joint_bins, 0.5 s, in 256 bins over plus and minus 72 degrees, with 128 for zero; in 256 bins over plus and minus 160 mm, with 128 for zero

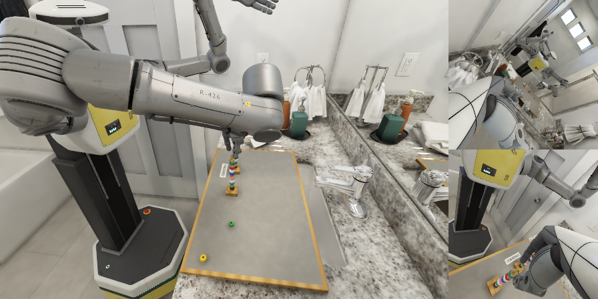R joints 110 52 -119 76 -17 77 72, 602 -122 179, 0 0 -100, -61 80 0, 14, tips 15 29 134, 17 72 135, 6 47 80, -11 43 71. L joints 74 57 -2 119 68 -99 136, 610 229 551, 50 -85 -19, -77 -53 35, 104, tips 9 10 133, 25 -112 135, 7 -113 135, -11 -113 131. Torso joints 677. Base. Camera 717 -609 512, -23 80 -55, 97 26 -2

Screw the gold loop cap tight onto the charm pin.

134 115 129 109 123 170 114 53 128 127 128 128 130 128 128 128 128 128 128 128 128 128 128 128 128 128 128 255 128 128 128 128 128 128 128 128 128 128 128 128 128 128 128 128
